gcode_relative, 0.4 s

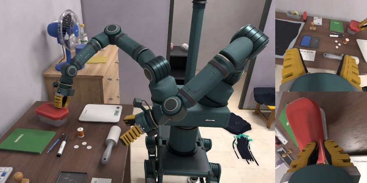R 138 -681 85, 43 -19 -88, -81 35 -48, 9. L 486 -298 213, 2 -86 -51, -100 0 -4, 80. Camera 1094 -214 691, -88 -5 -46, -6 100 1

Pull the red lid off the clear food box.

T1 G91 G1 X11.4 Y13.0 Z-0.9 A-0.4 B0.0 C15.9 S3.4
T2 G91 G1 X-46.9 Y-76.4 Z-19.3 A-0.6 B0.4 C0.4 S79.9
